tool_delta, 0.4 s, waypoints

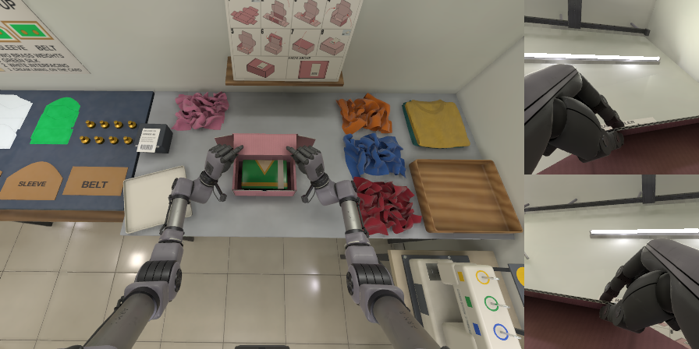R 98 642 342, -69 0 72, 0 -100 0, 0, tips 14 42 124, 21 54 125, 5 45 62, -12 43 55, -28 40 50. L -80 640 345, 72 0 70, 1 100 -1, 0, tips 14 -40 124, 21 -53 126, 5 -45 63, -12 -43 56, -28 -41 51. Base. Head 0 69. Camera 1654, 0 93 36, 100 0 0

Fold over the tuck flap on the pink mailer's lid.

R501499499500501500500t503511496i499491496r500500500l500500500 L500503499499500501500t501493498i499513495m500500500r500501500l500500500 B500500500 E499500
